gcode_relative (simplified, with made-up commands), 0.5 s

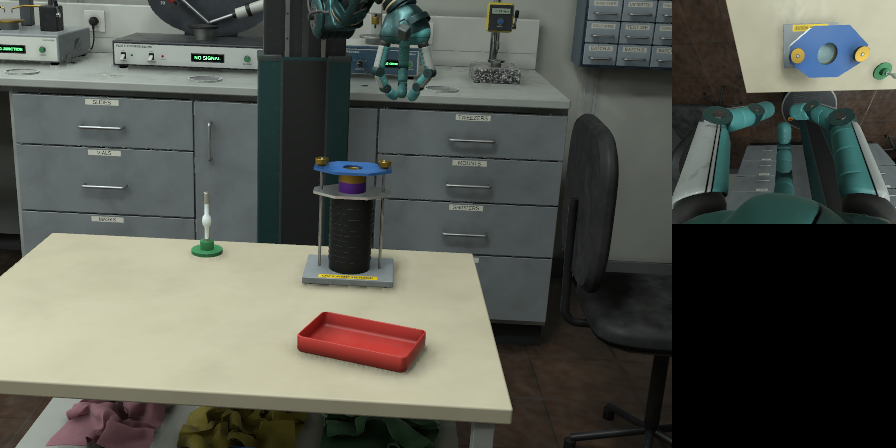R 523 140 347, -1 0 -100, -66 -75 0, 20, tips 0 -22 150, 14 8 149, -14 8 149. Base. Camera 2146 -159 602, -95 11 -30, 10 99 3

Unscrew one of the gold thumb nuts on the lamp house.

G91 G1 X43.3 Y-31.5 Z34.7 A0.0 B0.1 C-24.1 S35.7
M100 (thumb) 0.0 -15.9 6.7
M100 (index) 21.5 11.4 11.2
M100 (middle) -21.4 12.4 11.2
